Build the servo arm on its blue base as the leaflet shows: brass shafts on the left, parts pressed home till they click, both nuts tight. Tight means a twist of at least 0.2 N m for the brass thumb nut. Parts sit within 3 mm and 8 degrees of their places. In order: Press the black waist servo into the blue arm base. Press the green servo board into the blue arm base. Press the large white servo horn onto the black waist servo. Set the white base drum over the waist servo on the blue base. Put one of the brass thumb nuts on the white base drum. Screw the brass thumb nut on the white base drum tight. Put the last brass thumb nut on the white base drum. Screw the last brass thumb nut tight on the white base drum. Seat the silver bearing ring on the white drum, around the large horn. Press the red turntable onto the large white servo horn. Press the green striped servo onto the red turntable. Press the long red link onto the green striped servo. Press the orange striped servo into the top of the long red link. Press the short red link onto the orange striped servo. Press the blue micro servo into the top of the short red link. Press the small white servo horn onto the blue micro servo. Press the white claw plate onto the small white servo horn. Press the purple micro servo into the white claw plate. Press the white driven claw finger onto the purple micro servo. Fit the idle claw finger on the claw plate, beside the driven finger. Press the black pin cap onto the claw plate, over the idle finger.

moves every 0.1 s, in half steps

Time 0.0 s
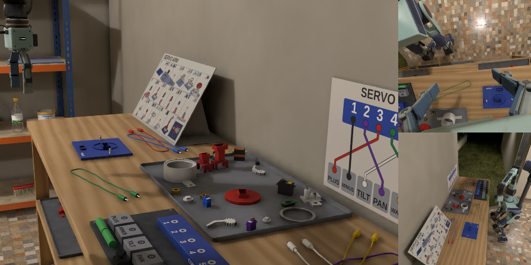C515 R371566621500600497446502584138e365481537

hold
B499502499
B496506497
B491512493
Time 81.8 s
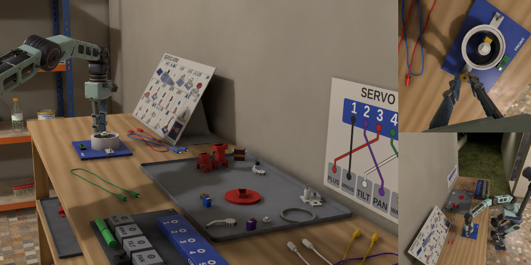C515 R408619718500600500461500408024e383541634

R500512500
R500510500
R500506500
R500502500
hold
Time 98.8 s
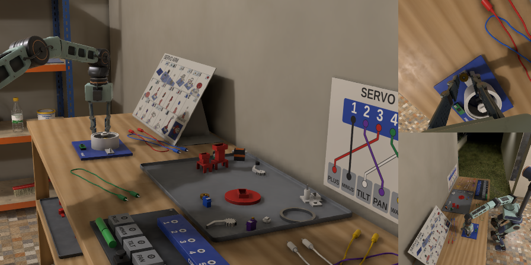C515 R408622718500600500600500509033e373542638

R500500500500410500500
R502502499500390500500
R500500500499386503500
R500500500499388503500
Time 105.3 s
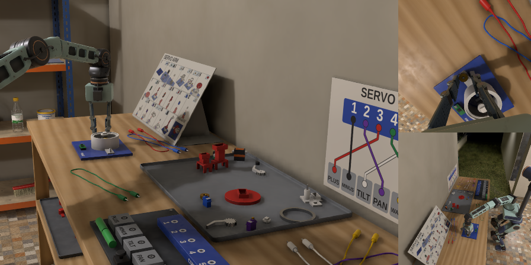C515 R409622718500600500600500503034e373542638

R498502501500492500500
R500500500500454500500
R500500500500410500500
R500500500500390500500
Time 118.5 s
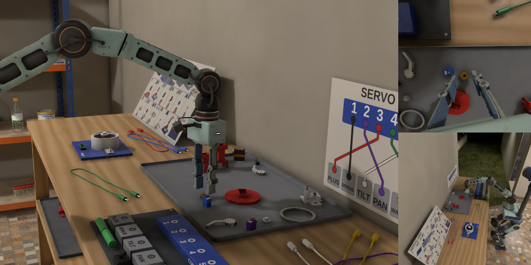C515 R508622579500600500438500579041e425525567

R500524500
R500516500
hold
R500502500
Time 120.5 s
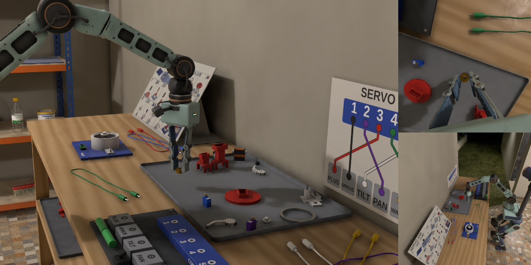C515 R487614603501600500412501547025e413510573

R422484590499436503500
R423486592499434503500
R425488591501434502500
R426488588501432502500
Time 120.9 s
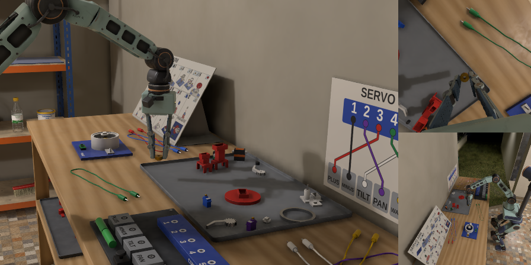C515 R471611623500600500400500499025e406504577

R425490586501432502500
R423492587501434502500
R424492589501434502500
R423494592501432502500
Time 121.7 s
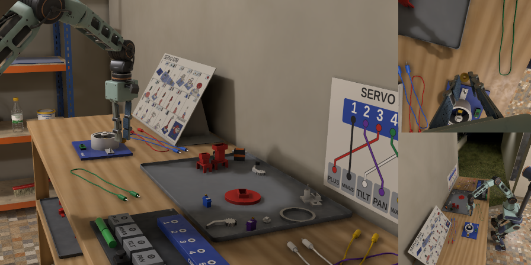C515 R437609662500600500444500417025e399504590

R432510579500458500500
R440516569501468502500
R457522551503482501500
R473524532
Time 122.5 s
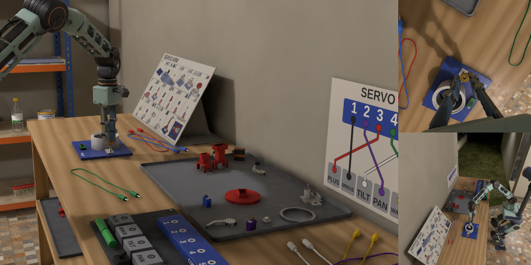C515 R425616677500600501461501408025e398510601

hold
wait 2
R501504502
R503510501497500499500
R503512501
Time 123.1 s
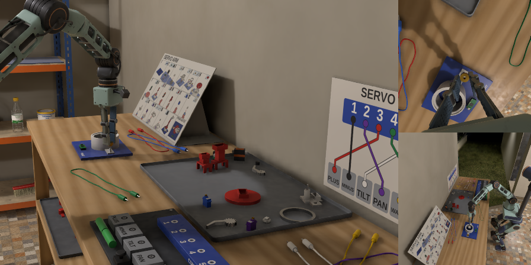C515 R425617677500600500461500408025e399510602

R503510501
R501508502
R501510502
R500510500
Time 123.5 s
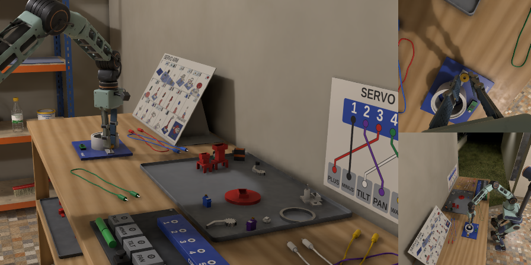C515 R425619677500600500461500408025e399512602

R500510500
R500510500
R500510500
hold
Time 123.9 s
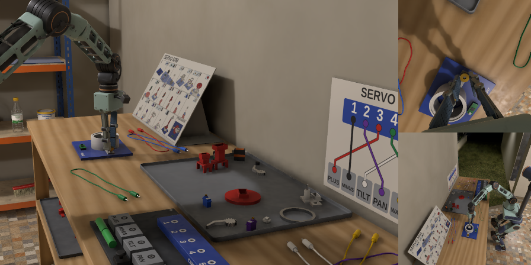C515 R425621677500600500461500408025e400512603

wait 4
R502500499
hold
hold
R502500499500544500500
R499500498500590500500
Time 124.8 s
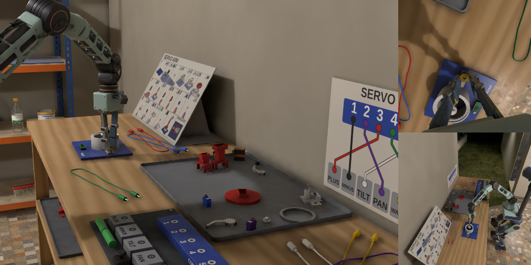C515 R425621677500600500442500419025e399512603

R499500498499610498500
R499500498499610498500
R499500498499608498500
R499500498499608498500
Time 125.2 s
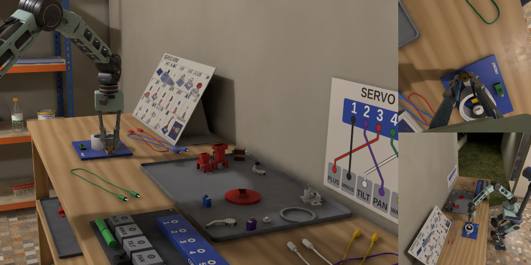C515 R425621677499600501401500487025e393510607

R499500498497608499500
R499500498496608498500
R499500498498608497500
R499500498499608498500
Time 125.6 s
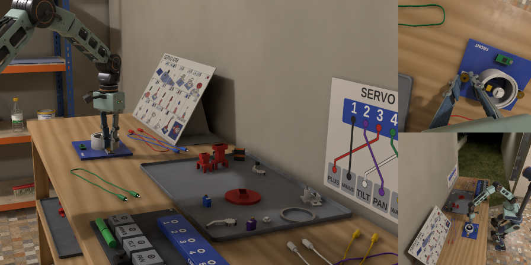C515 R425621677500600501422499563025e387509610

R499500498499608498500
R499500498497610499500
R499500498497608499500
R499500498496608498500
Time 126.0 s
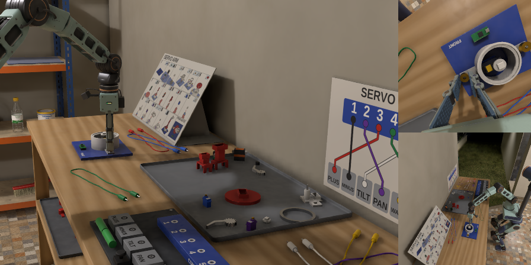C515 R425622677499600501493499600025e382509614

R499500498496608498500
R502500499497610499500
R502500499499610498500
R502500499497610499500
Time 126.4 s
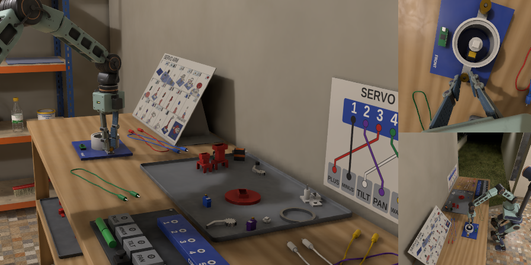C515 R425622677500600501568500573025e376510617

R502500499497608499500
R502500499499608498500
R502498499499610498500
R502498499498602497500
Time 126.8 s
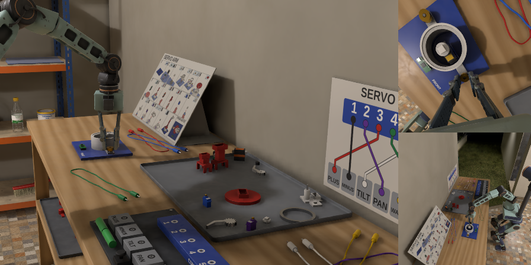C515 R425622677499600501600501501025e371511621

R502498499498564497500
R502498499499522498500
hold
hold
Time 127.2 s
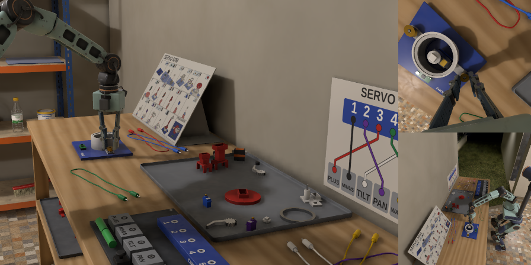C515 R425622677499600500598501482025e369512623

R502498499499500498510
R502498499499500498508
hold
hold
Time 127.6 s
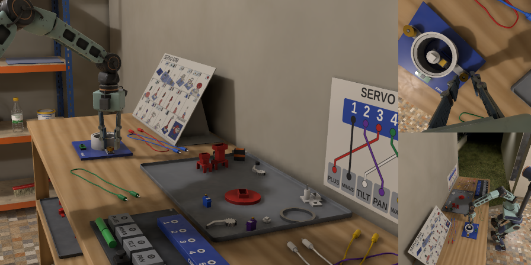C515 R425621677500600500598500482033e369512623

R498502501500474500500
R500502500501430502500
R500500500501398502500
R499500498501386502500
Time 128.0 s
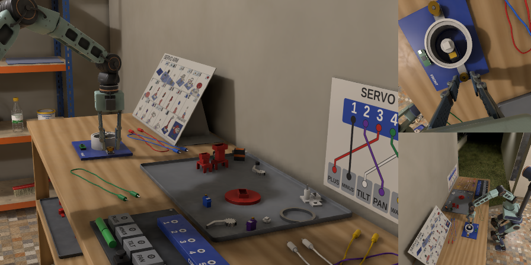C515 R425622677500600500593500537033e372511621

R497500499500388500500
R500500500500388500500
R500500500499386503500
R500500500499390503500
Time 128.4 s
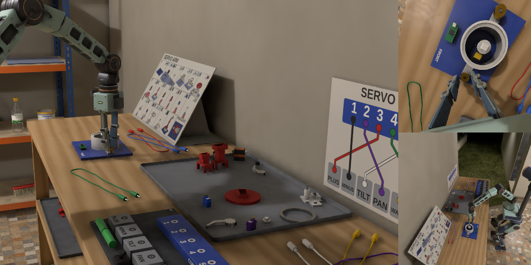C515 R425622677500600500534500594033e378510617

R500500500501388502500
R498500501501388502500
R500500500501386502500
R500500500501388502500
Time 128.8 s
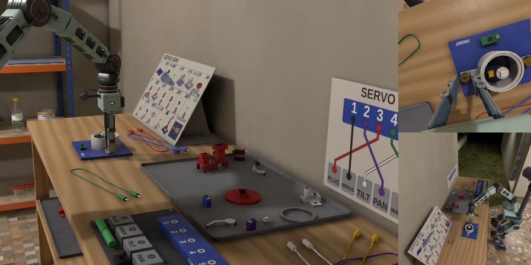C515 R425622677500600500452500588033e384509613

R500500500501386502500
R500500500500388500500
R498500501500390500500
R498500501499388503500
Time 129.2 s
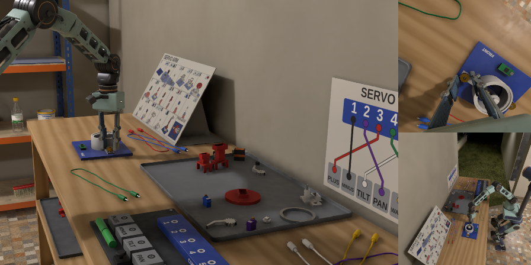C515 R425621677500600500403500522033e389509609

R500502500499386503500
R500502500501388502500
R500500500501388502500
R500500500501386502500
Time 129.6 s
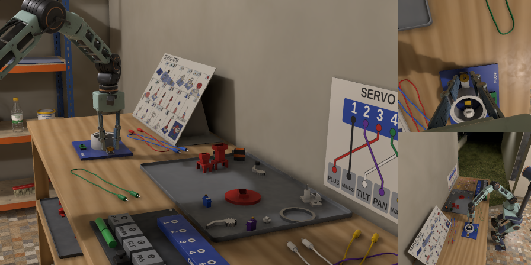C515 R425622677500600500419500442033e396511605

R500500500501388502500
R500500500501388502500
R500500500500386500500
R500500500500386500500
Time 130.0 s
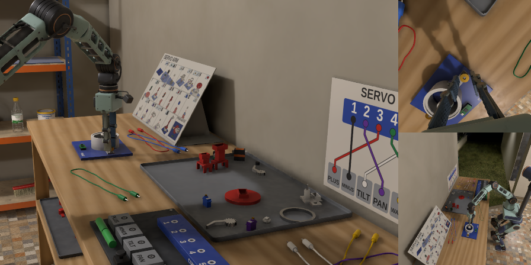C515 R425622677500600499490500401033e401513602

R498500501501386502500
R500500500501388502500
R500500500501412502500
R500500500501458502500
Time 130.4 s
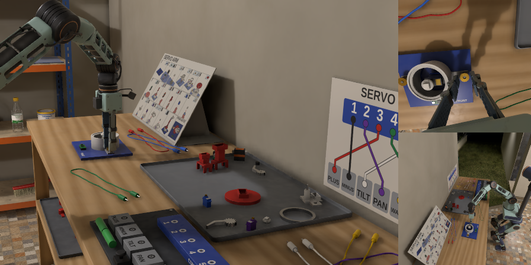C515 R425622677500600500556500417033e407516599

R500500500500490500489
R498500501
hold
hold
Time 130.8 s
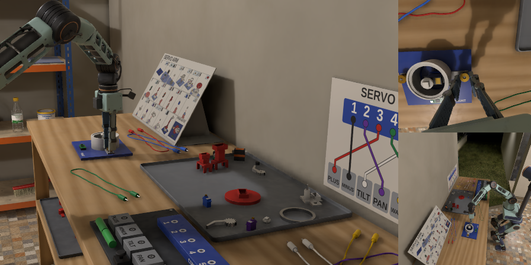C515 R425622677500600500558500418025e407517599

R500500500500526500500
R500500500500570500500
R500500500500602500500
R500500500499612498500
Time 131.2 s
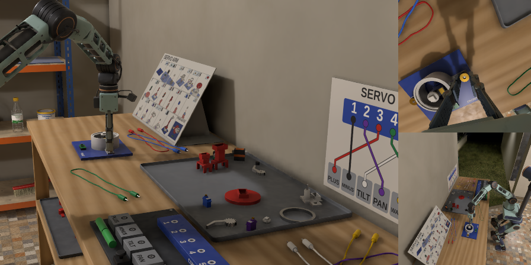C515 R425622677499600500506500400025e404515600

R500500500499614498500
R502500499499612498500
R502500499499612498500
R501500497497612499500
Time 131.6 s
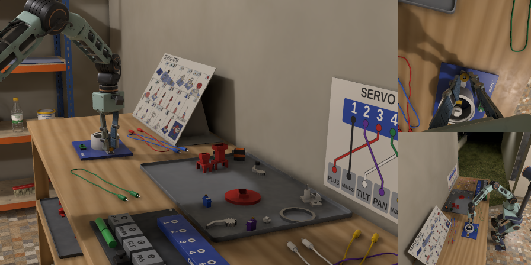C515 R425622677500600501430500429025e398512604

R501500497497612499500
R501500497497614499500
R501500497496614498500
R501500497497612499500
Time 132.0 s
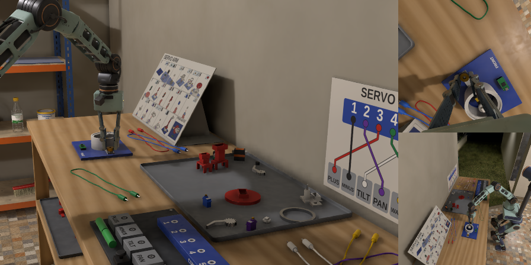C515 R425622677500600500400500507025e392510607

R500500496499614498500
R500500496499612498500
R500500496497614499500
R500500496497612499500
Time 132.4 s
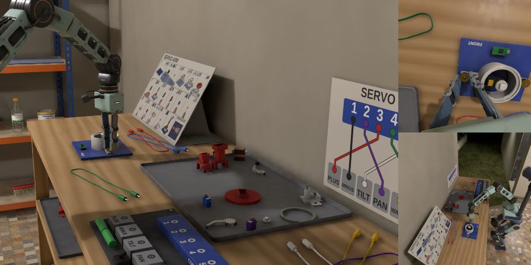C515 R425622677500600501439499579025e386509611

R498500497497612499500
R499500498497612499500
R499500498497612499500
R499500498499614498500
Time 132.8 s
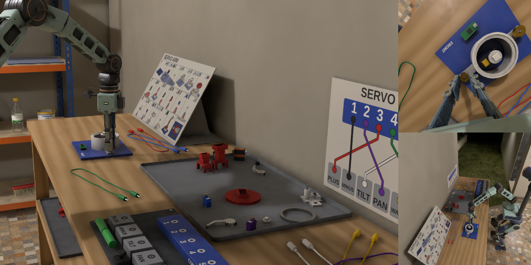C515 R425622677499600500518500598025e381509615

R499500498499614498500
R499500498499614498500
R499500498499612498500
R500500500499612498500
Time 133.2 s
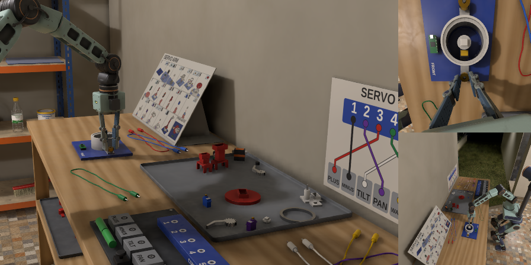C515 R425622677500600501586500551025e375510619

R500500500497614499500
R502500499499612498500
R502500499499588498500
R502500499499542498500
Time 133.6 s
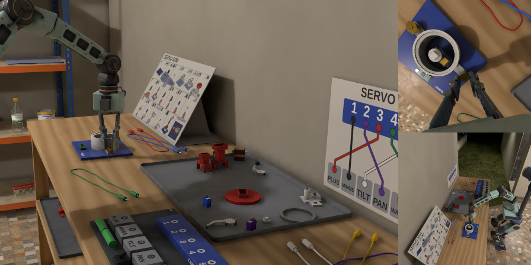C515 R425622677499600500599501484025e370512622

hold
hold
R502500499500500500510
R502500499500500500508
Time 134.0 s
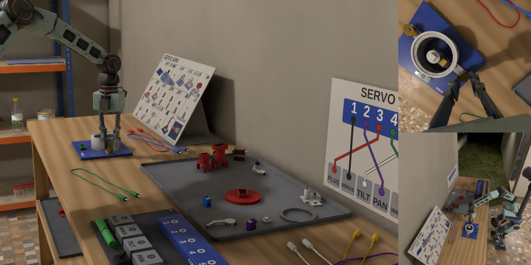C515 R425622677499600500598501482032e369512623

hold
hold
R498500501500492500500
R500500500500452500500
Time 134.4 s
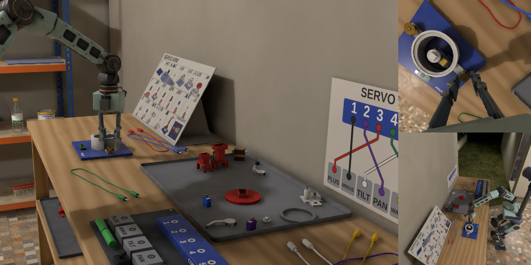C515 R425622677500600500599500489033e369512622

R500500500500410500500
R500500500500392500500
R500500500501388502500
R500500500501388502500
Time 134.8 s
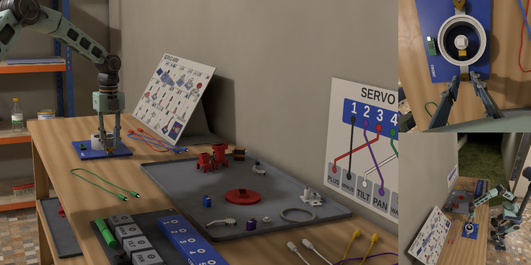C515 R425622677500600500577500563033e374510619

R500500500501386502500
R498500501499386503500
R500500500501388502500
R500500500501388502500
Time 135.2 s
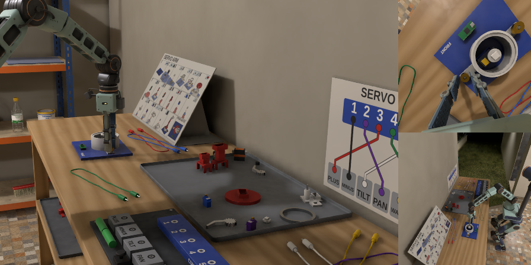C515 R425622677500600500503500600033e380509615

R500498500500388500500
R500500500500388500500
R500500500501388502500
R500500500499386503500
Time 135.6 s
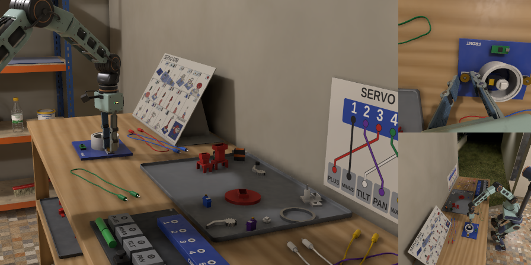C515 R425622677500600500427500569033e386509611

R500500500499388503500
R500502500501388502500
R500500500501388502500
R500500500501386502500
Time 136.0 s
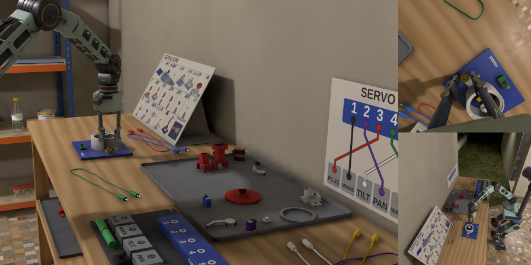C515 R425622677500600500400500491033e392510608

R500500500501388502500
R500502500501388502500
R498500501500386500500
R500500500500388500500
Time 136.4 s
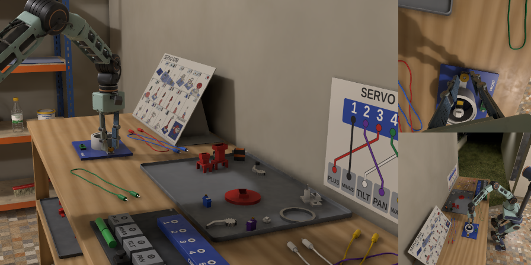C515 R425622677500600500441500419033e398512604

R500500500501388502500
R500502500501388502500
R500500500501386502500
R497500499501386502500
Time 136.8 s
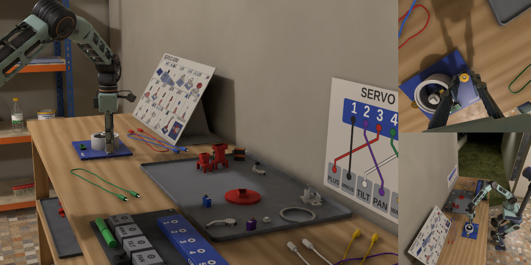C515 R425622677500600500521500402033e404515601

R500500500501396502500
R500500500500434500500
R500500500500476500489
hold
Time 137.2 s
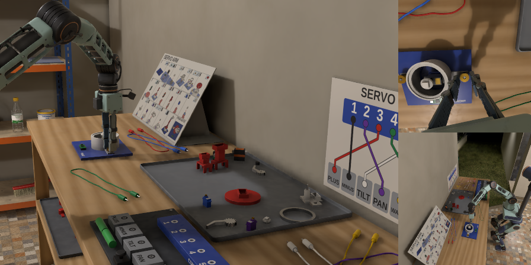C515 R425622677500600500558500418026e407517599

hold
hold
R500500500500508500500
R500500500500548500500
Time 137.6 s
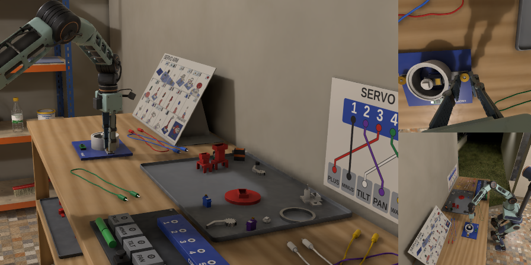C515 R425622677500600500552500415025e407517599

R500500500500590500500
R500500500499610498500
R500500500499612498500
R500500500499612498500
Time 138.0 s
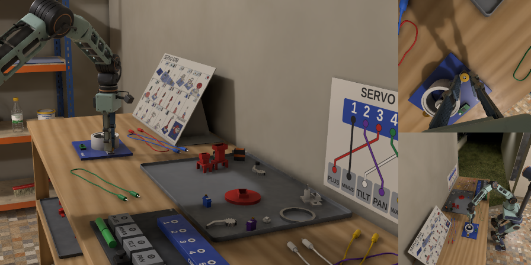C515 R425622677500600501474500403025e402513601

R502500499497612499500
R502500499497612499500
R501500497499612498500
R501500497499612498500
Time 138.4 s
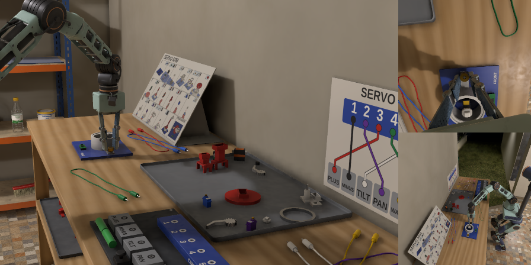C515 R425622677500600501411500455025e396511605

R501500497497614499500
R501500497497612499500
R501500497497612499500
R500500496497612499500
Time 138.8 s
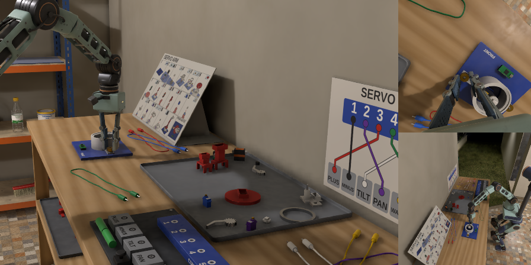C515 R425622677499600501407499537025e390510609

R500500496496612498500
R500500496498614497500
R499500498499612498500
R499500498499612498500
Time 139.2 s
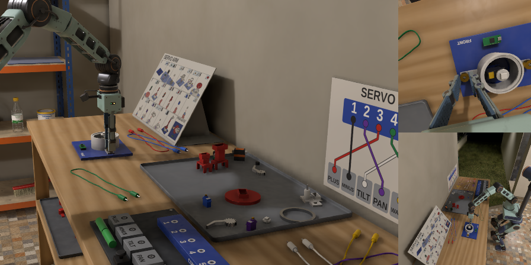C515 R425622677500600501466499594025e384509612

R499500498497612499500
R499500498499614498500
R499500498499612498500
R499500498499614498500
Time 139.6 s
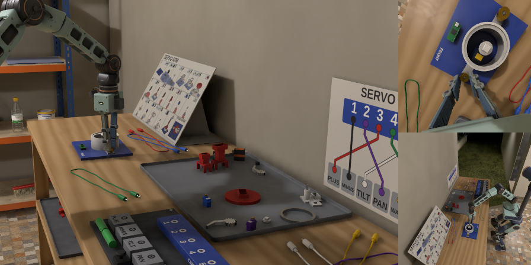C515 R425622677500600500549500587025e378510616

R499500498499612498500
R502500499499610498500
R502500499499612498500
R502500499499612498500
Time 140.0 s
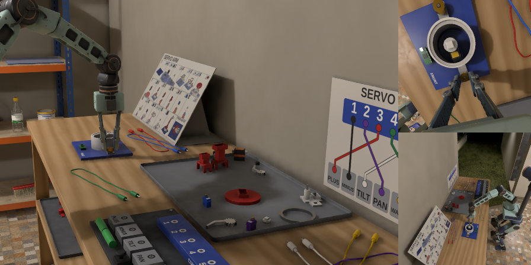C515 R425622677500600500598500522025e373511620

R502500499499606498500
R502500499499566498500
hold
hold
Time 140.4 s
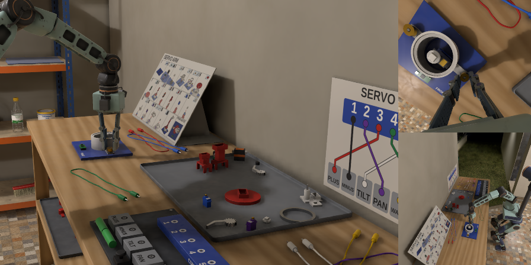C515 R425622677500600500598500483025e369512623

hold
R502500499500500500510
R502500499500500500508
hold
hold
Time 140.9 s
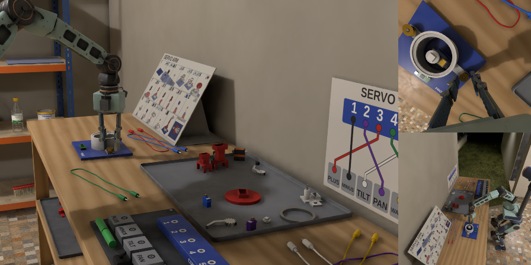C515 R425622677499600500598501482033e369512623

R498500501500474500500
R498500501500430500500
R500500500500398500500
R500500500500388500500
